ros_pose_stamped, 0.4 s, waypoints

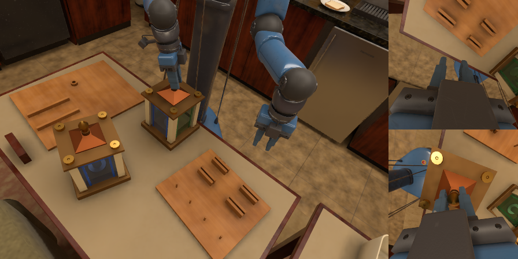R 411 53 240, -4 24 -97, 98 18 0, 24. L 502 379 220, 0 0 -100, 1 -100 0, 28. Base. Camera 992 280 765, -62 -14 -77, -37 92 13
right_pose: {position: {x: 0.4106, y: 0.0532, z: 0.2400}, orientation: {x: -0.637, y: -0.761, z: -0.079, w: 0.093}}
right_gripper: {position: 0.0245}
left_pose: {position: {x: 0.5022, y: 0.3788, z: 0.2199}, orientation: {x: 1.000, y: 0.004, z: 0.001, w: 0.000}}
left_gripper: {position: 0.0281}
base: {forward: 0.0000, left: 0.0000, turn_left: 0.000}

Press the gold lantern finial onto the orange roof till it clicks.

right_pose: {position: {x: 0.4108, y: 0.0532, z: 0.2357}, orientation: {x: -0.636, y: -0.762, z: -0.079, w: 0.093}}
right_gripper: {position: 0.0455}
left_pose: {position: {x: 0.5023, y: 0.3788, z: 0.2197}, orientation: {x: 1.000, y: 0.004, z: 0.001, w: 0.000}}
base: {forward: 0.0000, left: 0.0002, turn_left: 0.000}
